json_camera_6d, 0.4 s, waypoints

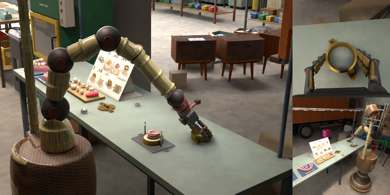R 275 180 2106, 50 64 58, 53 29 -79, 103. Base. Camera 1786, 0 -94 -35
{"arm": {"position": [0.275, 0.180, 2.106], "rotation": [0.680, -0.706, 0.196, 0.533, 0.293, -0.794], "gripper": 0.103}, "base": [0.000, 0.000, 0.000]}

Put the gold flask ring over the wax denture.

{"arm": {"position": [0.267, 0.101, 2.075], "rotation": [0.659, -0.719, 0.223, 0.569, 0.282, -0.773], "gripper": 0.092}, "base": [0.000, 0.000, 0.000]}
